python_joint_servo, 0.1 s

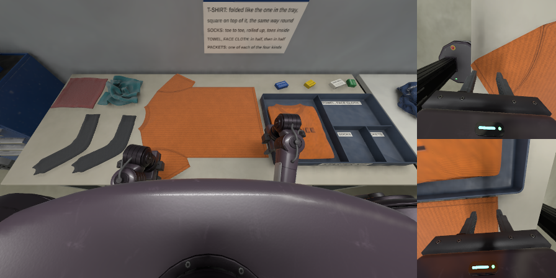R joints -9 -6 14 116 -12 -106 -94, 383 -277 57, -1 0 -100, -100 -1 1, 45. L joints -37 -7 5 135 -18 -98 -80, 265 219 57, 0 0 -100, 100 0 0, 45. Torso joints 805. Base. Head 0 63. Camera 115 0 676, 45 0 -89, 0 -100 0
right.servo_j([-0.162, -0.099, 0.239, 2.027, -0.204, -1.856, -1.632])
right.gripper.move(0.045)
left.servo_j([-0.643, -0.121, 0.086, 2.363, -0.315, -1.715, -1.402])
left.gripper.move(0.045)
torso.move(0.805)
base.move(0.000, 0.000, 0.000)
head.move(-0.001, 1.100)

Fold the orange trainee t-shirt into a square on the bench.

right.servo_j([-0.162, -0.097, 0.233, 2.024, -0.204, -1.853, -1.626])
left.servo_j([-0.643, -0.127, 0.093, 2.363, -0.314, -1.714, -1.411])
head.move(0.001, 1.099)
